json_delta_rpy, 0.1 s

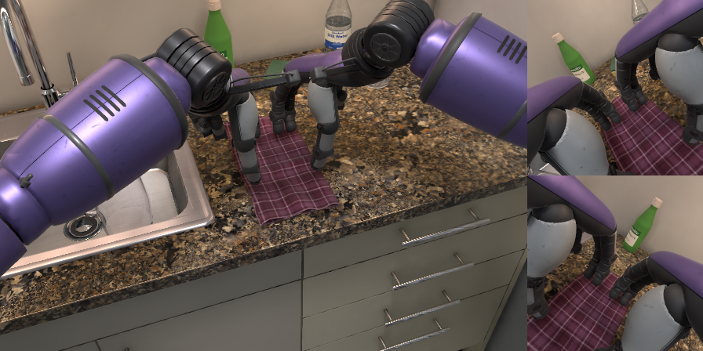R 920 -20 48, -3 18 -98, 97 25 2, 106, tips 26 16 218, 41 148 219, 11 148 219, -17 71 115, -37 68 105. L 912 85 51, 0 -18 -98, -99 10 -2, 105, tips 26 -16 217, 41 -148 219, 11 -147 220, -17 -70 116, -37 -68 104. Camera 113 202 713, 73 -13 -67, -21 -98 -4

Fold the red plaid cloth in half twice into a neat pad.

{"right": {"position": {"x": 1.7, "y": -0.1, "z": -0.2}, "rotation": {"roll": 0.4, "pitch": 0.3, "yaw": -0.9}}, "left": {"position": {"x": 2.1, "y": 0.5, "z": -0.5}, "rotation": {"roll": -0.3, "pitch": 0.1, "yaw": 0.5}, "grip": 0.63}}
